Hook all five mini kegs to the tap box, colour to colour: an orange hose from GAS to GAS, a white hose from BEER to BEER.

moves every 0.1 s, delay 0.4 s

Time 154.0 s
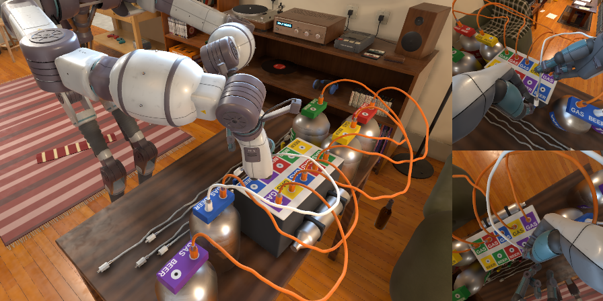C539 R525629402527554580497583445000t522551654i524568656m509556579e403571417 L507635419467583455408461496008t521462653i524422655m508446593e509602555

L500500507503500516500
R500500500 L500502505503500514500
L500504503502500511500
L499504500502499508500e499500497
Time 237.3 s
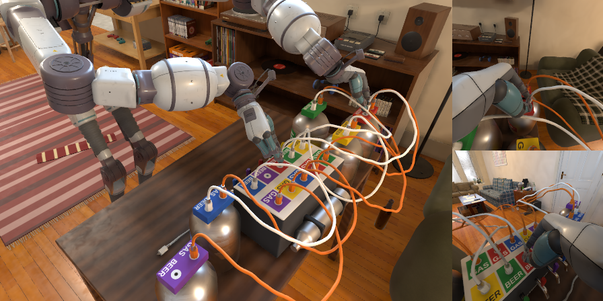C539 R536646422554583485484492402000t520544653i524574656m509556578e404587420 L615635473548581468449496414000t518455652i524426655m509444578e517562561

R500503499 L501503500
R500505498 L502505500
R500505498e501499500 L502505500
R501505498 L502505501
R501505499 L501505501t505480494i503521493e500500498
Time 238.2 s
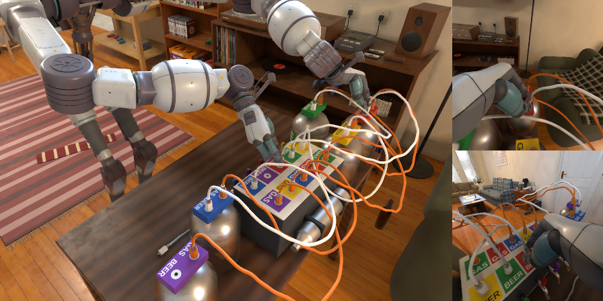C539 R536648421554583485485492402000t521544653i524574656m509556578e404588420 L615636473549581467449496414000t519456653i524426655m509444578e517563560

Rt505536484i504463482 Lt507461481i504538480
Rt506540481i508460480
hold
hold
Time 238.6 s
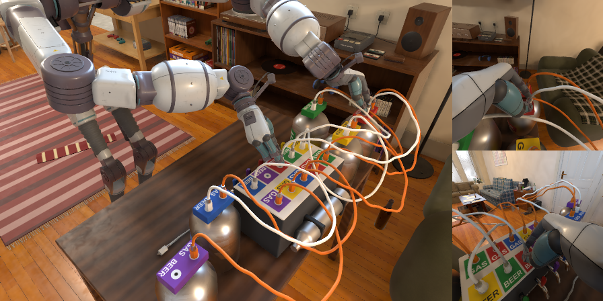C539 R536648422554583485485492402000t521545653i524573655m509556578e404588421 L615637473549581467449496414000t519455653i526427655m509444578e517563560

Rt506539481
hold
hold
R502508498 L503509501
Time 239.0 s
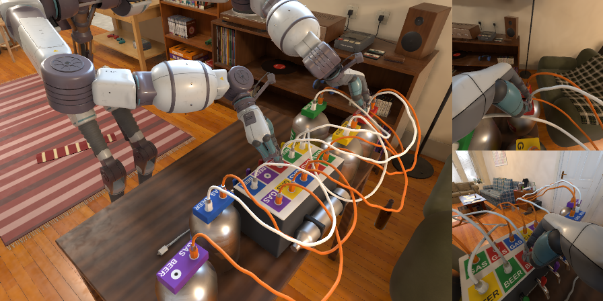C539 R536648422554583485485492401000t521545652i524573655m509556578e404588421 L615637473549581467449496414000t518455652i526427655m509444578e517563560

R502509497 L503510501
R502510498 L503511501
R502510498 L504512501
R502511498 L504511501501500501500
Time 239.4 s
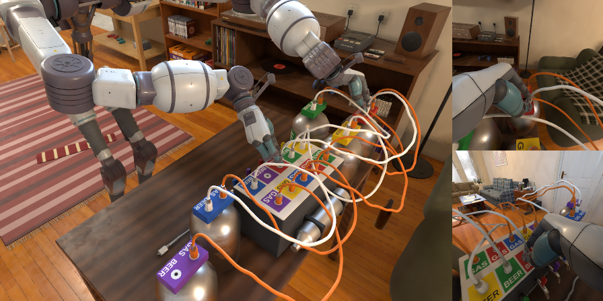C539 R536648422554583485485492401000t521545652i524573655m509556578e404588421 L615637473549581467449496414000t518455652i526427655m509444578e517563560

hold
hold
hold
R502513497 L504514500
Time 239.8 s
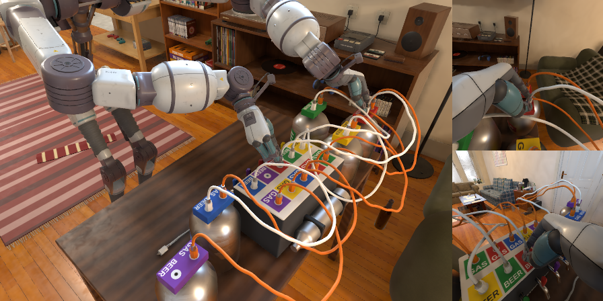C539 R536649422554583485485492401000t521545652i524574655m509556578e404589421 L615637473549581467449496414000t518455652i526427655m509444578e517564560

R503515497 L505517500
R503517497501500502500t506538482i508459478 L505519500
R504518497 L505521500501500502500
R504519497 L505522500
R504520497 L506523500
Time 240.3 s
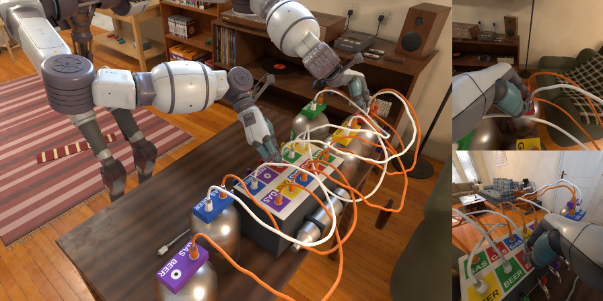C539 R536649422555582485485492401000t521545652i524574655m509556578e404589421 L615637473549581467449496414000t519455652i526427655m509444578e517564560

R504518497500500503500 L506523499
L505522499
R504518497
L505522498
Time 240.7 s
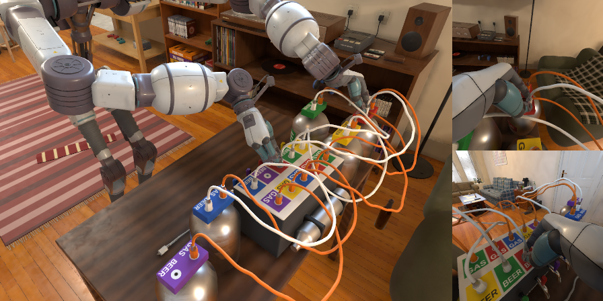C539 R536650421554583486485493401000t522545652i525573655m509556578e404590421 L615639474548581467449495414000t518455652i526428654m509444578e517565560

hold
hold
hold
R503512497500500501500t503533486i506464483 L504515499t508461482
